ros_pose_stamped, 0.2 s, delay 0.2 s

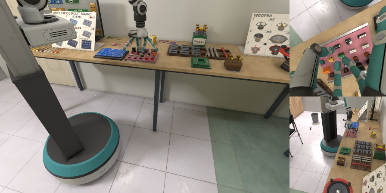R 562 -132 862, 0 0 -100, 71 70 -1, 27, tips 0 -27 147, 113 -36 129, 11 15 147, -11 15 147, -113 -36 129. Base. Camera -81 -889 1239, 52 58 -63, 74 -67 -1
pose: {position: {x: 0.5616, y: -0.1315, z: 0.8616}, orientation: {x: -0.384, y: -0.923, z: 0.003, w: 0.001}}
gripper: {position: 0.0267}
thumb: {thumb_x: 0.0000, thumb_y: -0.0266, thumb_z: 0.1468}
index: {index_x: 0.1130, index_y: -0.0364, index_z: 0.1290}
middle: {middle_x: 0.0112, middle_y: 0.0150, middle_z: 0.1473}
ring: {ring_x: -0.0112, ring_y: 0.0150, ring_z: 0.1473}
little: {little_x: -0.1130, little_y: -0.0365, little_z: 0.1290}
base: {forward: 0.0000, left: 0.0000, turn_left: 0.000}

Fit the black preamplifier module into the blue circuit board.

pose: {position: {x: 0.5602, y: -0.1331, z: 0.8504}, orientation: {x: -0.432, y: -0.902, z: 0.002, w: -0.002}}
gripper: {position: 0.0096}
thumb: {thumb_x: 0.0000, thumb_y: -0.0185, thumb_z: 0.1467}
index: {index_x: 0.1130, index_y: -0.0374, index_z: 0.1290}
middle: {middle_x: 0.0100, middle_y: 0.0128, middle_z: 0.1466}
ring: {ring_x: -0.0100, ring_y: 0.0128, ring_z: 0.1466}
little: {little_x: -0.1130, little_y: -0.0375, little_z: 0.1290}
